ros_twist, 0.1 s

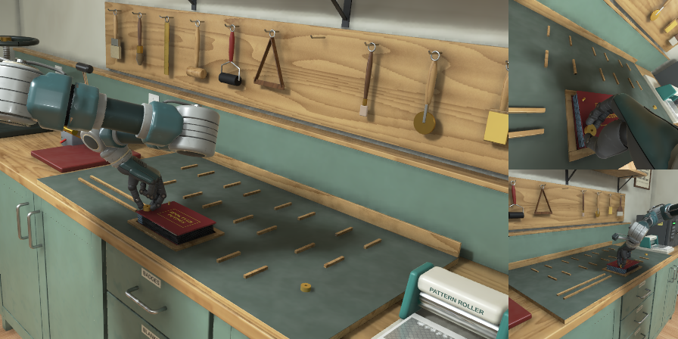R 436 -240 70, 2 -1 -100, 43 -90 2, 13, tips 15 35 123, 23 62 125, 6 64 125, -10 43 56, -22 42 51. Base. Camera -762 -842 612, 92 24 -31, 28 -96 6

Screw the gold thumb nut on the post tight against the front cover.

twist: {linear: {x: 0.006, y: 0.004, z: -0.001}, angular: {x: 0.02, y: 0.00, z: -0.96}}
gripper: {position: 0.000}
thumb: {thumb_x: 0.000, thumb_y: 0.000, thumb_z: 0.000}
index: {index_x: 0.000, index_y: 0.000, index_z: 0.000}
middle: {middle_x: 0.000, middle_y: 0.000, middle_z: 0.000}
ring: {ring_x: 0.000, ring_y: 0.000, ring_z: 0.000}
little: {little_x: 0.000, little_y: 0.000, little_z: 0.000}
cmd_vel: {linear: {x: 0.000, y: 0.000}, angular: {z: 0.00}}
